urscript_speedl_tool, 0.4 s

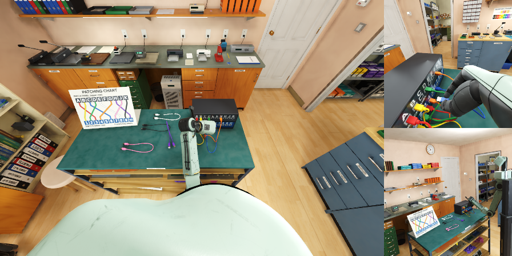R 95 667 539, -3 81 59, 100 8 -6, 1, tips 20 41 149, 22 69 151, 8 54 76, -14 52 67. Base. Head 30 52. Camera 1676, 0 79 62, 100 0 0

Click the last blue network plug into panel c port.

speedl(in_tool([-0.003, 0.000, 0.025, 0.00, 0.00, 0.00]), a=5)
rq_move(255)
set_thumb([-0.003, -0.011, 0.003])
set_index([-0.002, 0.008, 0.002])
set_middle([0.000, 0.000, 0.000])
set_ring([0.000, 0.000, 0.000])
set_base([0.000, 0.000, 0.000])
set_head([0.00, 0.00])
